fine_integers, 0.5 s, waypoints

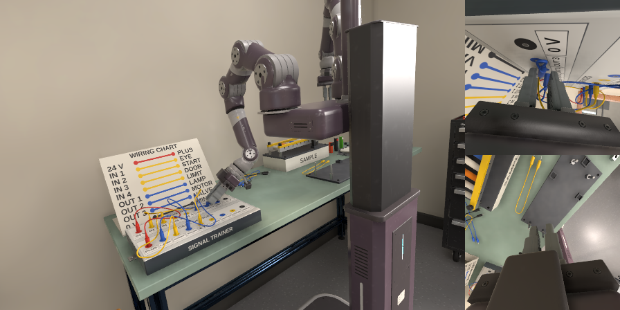R 300 -399 1179, 1 0 -100, -70 -71 -1, 13. L 306 332 888, 25 74 -63, -95 31 0, 21. Base. Camera -482 729 1240, 82 -54 -22, -57 -82 -12
30000,-39925,117909,-29036,11927,-114,1298,30644,33193,88813,-13684,18892,6523,2055,0,0,0

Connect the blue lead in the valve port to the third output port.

29995,-39941,117905,-29037,11927,-122,1298,30744,33036,88514,-13688,18913,6505,2055,-10,8,1
